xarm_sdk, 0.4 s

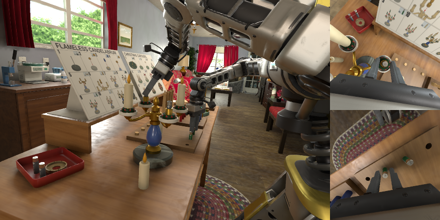R 353 -295 48, 0 0 -100, 26 97 0, 27. L 504 -82 229, 47 17 -87, 34 -94 0, 30. Base. Camera 186 566 340, 34 -91 -24, -93 -36 7
right.set_servo_cartesian([353.4, -294.9, 47.5, -180.0, -0.2, 165.0])
right.set_gripper_position(205)
left.set_servo_cartesian([503.7, -81.9, 228.5, -179.9, -30.0, 20.1])
left.set_gripper_position(231)
base.move(0.0, 0.0, 0.0)

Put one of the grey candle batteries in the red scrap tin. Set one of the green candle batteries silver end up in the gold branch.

right.set_servo_cartesian([353.4, -294.9, 51.4, -180.0, -0.2, 165.0])
right.set_gripper_position(0)
left.set_servo_cartesian([503.7, -81.9, 232.0, -179.9, -30.0, 20.1])
left.set_gripper_position(0)
base.move(0.1, 0.0, 0.0)
